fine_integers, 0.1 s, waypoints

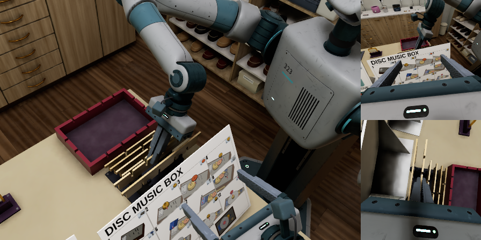R 555 -50 166, 39 11 -91, 29 -96 0, 4. L 518 174 320, 1 -86 -51, -99 -8 11, 128. Camera 759 383 906, -35 -54 -77, -88 47 7
55522,-4997,16616,-29862,-4383,-6416,381,51785,17365,32046,16811,-14625,8467,12800

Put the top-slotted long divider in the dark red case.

55709,-5990,17988,-29793,-4458,-6310,0,51769,17400,32042,16817,-14638,8470,12800
